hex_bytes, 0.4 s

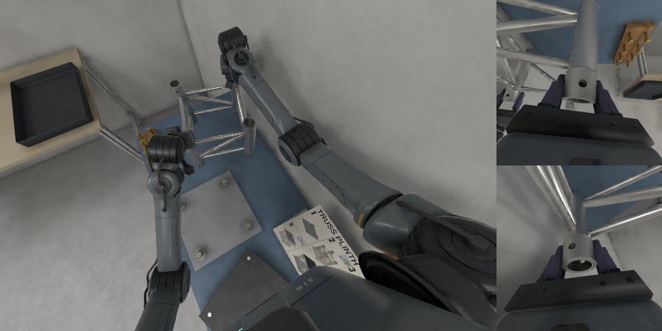R -52 547 606, -2 92 38, -100 -1 -3, 51. L -231 545 320, -16 77 62, -97 0 -24, 52. Base. Camera 1613, 0 93 36, 100 0 0

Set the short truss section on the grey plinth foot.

8008008008008008008FB8017FB8008117F680E8A27808647FF
